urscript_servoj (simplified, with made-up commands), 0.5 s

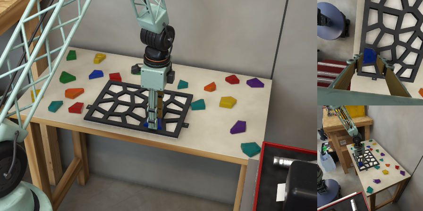R joints 20 41 117 0 22 69, 661 -235 892, 0 0 -100, 100 1 0, 54. Torso joints 161. Camera -609 -572 1935, 77 20 -60, 27 -96 2
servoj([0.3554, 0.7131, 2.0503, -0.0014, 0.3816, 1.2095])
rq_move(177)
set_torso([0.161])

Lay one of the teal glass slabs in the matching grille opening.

servoj([0.3554, 0.7140, 2.0500, -0.0008, 0.3810, 1.2091])
rq_move(155)
